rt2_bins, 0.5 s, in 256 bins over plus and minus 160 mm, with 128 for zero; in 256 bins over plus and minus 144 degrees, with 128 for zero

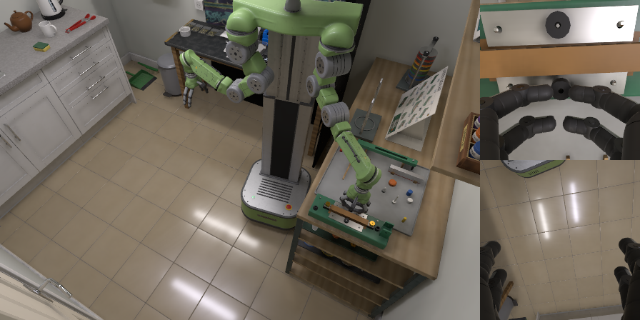R 21 -515 143, 0 0 -100, 95 -31 0, 126, tips 18 -74 147, 18 74 147, -18 74 147, -18 -74 147. L 416 437 69, 0 0 -100, -25 -97 0, 15, tips 19 16 131, 18 -15 131, -18 -11 130, -18 11 130. Base. Camera 1246 241 1341, -57 -24 -79, -34 94 -4

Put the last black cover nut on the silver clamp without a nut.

0 128 128 128 128 128 128 0 128 128 128 128 128 128 128 128 128 128 128 128 128 126 128 128 128 135 217 128 131 128 128 123 128 128 126 128 128 131 128 128 128 128
